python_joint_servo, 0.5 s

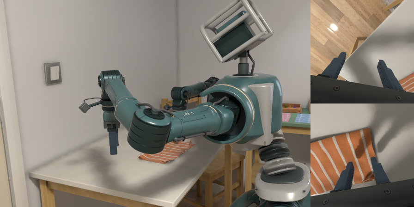R joints 87 50 -88 129 -92 91 -93, 344 -166 814, 0 0 -100, -15 -99 0, 38. L joints 105 77 -84 118 -77 106 -107, 359 346 932, 0 1 -100, 50 -87 -1, 70. Torso joints 253. Base. Camera -169 1098 1237, 44 -88 -19, -90 -44 -4
right.servo_j([1.515, 0.879, -1.532, 2.245, -1.602, 1.594, -1.625])
right.gripper.move(0.038)
left.servo_j([1.833, 1.339, -1.474, 2.059, -1.352, 1.859, -1.863])
left.gripper.move(0.070)
torso.move(0.253)
base.move(0.000, 0.000, 0.000)

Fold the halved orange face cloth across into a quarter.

right.servo_j([1.498, 0.856, -1.543, 2.239, -1.625, 1.583, -1.607])
left.servo_j([1.833, 1.339, -1.474, 2.060, -1.352, 1.859, -1.862])
